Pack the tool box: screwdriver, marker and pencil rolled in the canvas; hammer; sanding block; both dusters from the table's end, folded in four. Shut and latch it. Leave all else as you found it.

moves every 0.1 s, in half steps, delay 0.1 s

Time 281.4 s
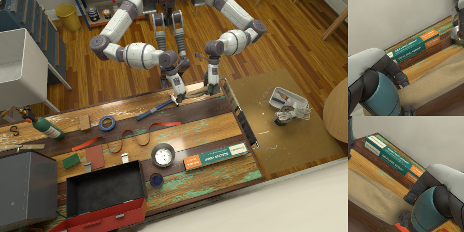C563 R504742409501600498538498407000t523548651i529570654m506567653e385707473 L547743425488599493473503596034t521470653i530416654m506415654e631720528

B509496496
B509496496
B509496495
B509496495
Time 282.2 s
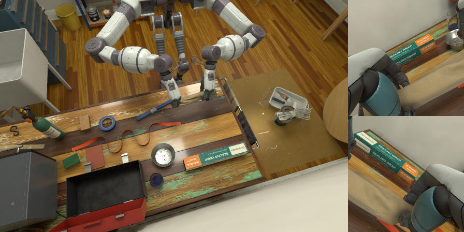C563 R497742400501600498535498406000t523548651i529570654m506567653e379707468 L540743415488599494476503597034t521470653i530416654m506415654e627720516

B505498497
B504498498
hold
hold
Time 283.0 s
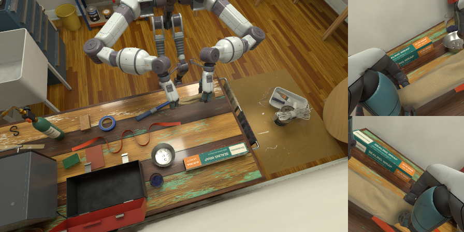C563 R494742398501600498534498406000t523548651i529570654m506567653e378707466 L538743412487599494477503597034t521470653i530416654m506415654e626720512

R499500498501500502500 B506497497
B507497496
B508496496
B509496495
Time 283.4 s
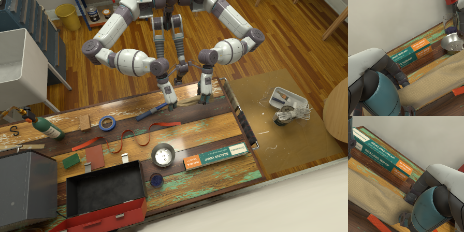C563 R491742394500600499533499406000t523548651i529570654m506567653e376707463 L535743408487599494478503597034t521470653i530416654m506415654e624720507

B509496495
B509496495
B509496495
B509496496
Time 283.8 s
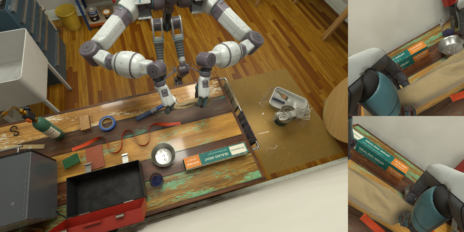C563 R487742390500600499532499405000t523548651i529570654m506567653e373707461 L531743403487599494479503598034t521470653i530416654m506415654e622720501

R500500500 B508496496
B508496496
B507497496
B505498497
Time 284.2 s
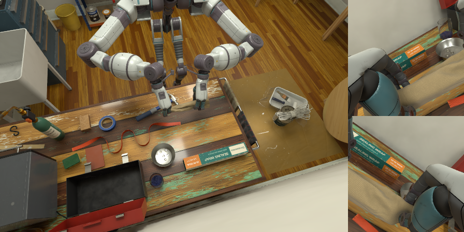C563 R484742386501600499531499405000t523548651i529570654m506567653e370707459 L528743398487599494481503598034t521470653i530416654m506415654e620720495

B503499498
B502499499
hold
B501499500
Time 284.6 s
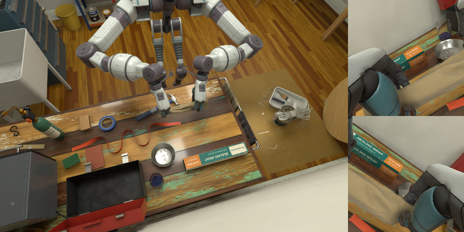C563 R483742385500600499530499405000t523548651i529570654m506567653e369707458 L527743397487599494481503598034t521470653i530416654m506415654e619720494

B502499499
B504499498
B505498497
B507497497
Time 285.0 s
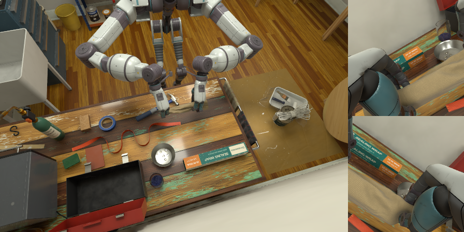C563 R481742384500600499530499405000t523548651i529570654m506567653e368707457 L526743396487599494481503598034t521470653i530416654m506415654e618720492

B508496496
B508496496
B508496495
B509496495
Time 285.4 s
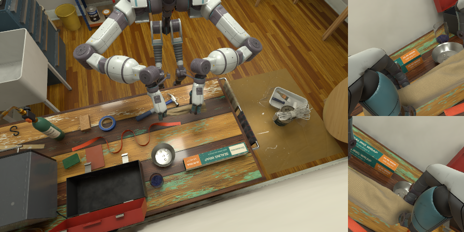C563 R478742380500600499529499404000t523548651i529570654m506567653e366707455 L522743391487599495483503598034t521470653i530416654m506415654e616720486

B510496495
B509496496
B509496496
B508496496
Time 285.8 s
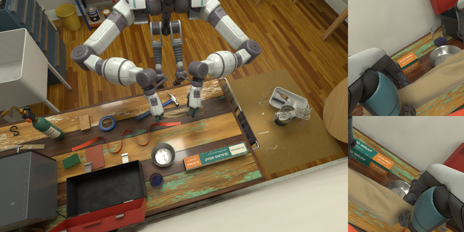C563 R474743375500600499527499404000t522548651i529570654m506567653e363707452 L518743386487599495484503599034t521470653i530416654m506415654e614720480

B507497496
B506497496
B505498497
B503499498
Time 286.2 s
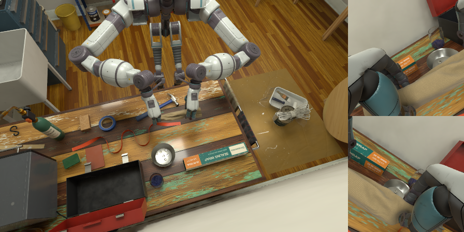C563 R471742373500600499526499403000t522548651i529570654m506567653e361707450 L515743383487599495485503599034t521470653i530416654m506415654e612720476

B502499499
hold
hold
B502499499
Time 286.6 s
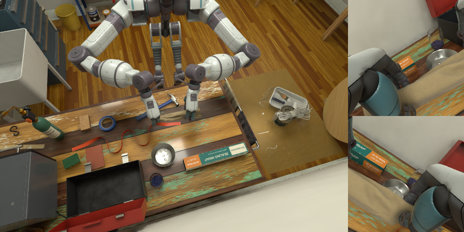C563 R470742372500600499526499403000t522548651i529570654m506567653e360707450 L515743383487599495485503599034t521470653i530416654m506415654e611720475

B504498498
B506497497
B507497496
B508497496
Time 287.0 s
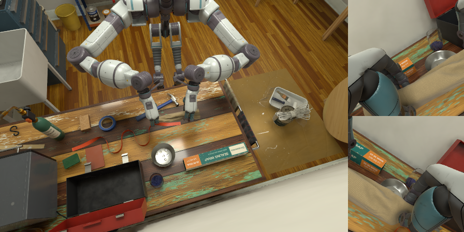C563 R468742370500600499525499403000t522548651i529570654m506567653e358707449 L512743380487599495486503599034t521470653i530416654m506415654e610720471

B508496496
B509496496
B509496495
B509496495
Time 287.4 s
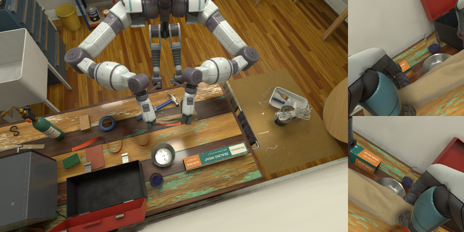C563 R464742366500600499524499403000t522548651i529570654m506567653e355707446 L508743376487599495488503599034t521470653i530416654m506415654e607720466

B509496495
B509496496
B508496496
B507497496
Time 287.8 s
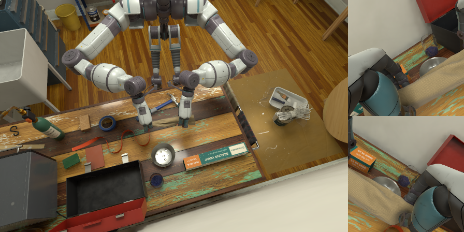C563 R460742362500600499523499403000t522548651i529570654m506567653e352707444 L504743371487599495489503599034t521470653i530416654m506415654e604720460

B506497497
B505498498
B503499498
hold
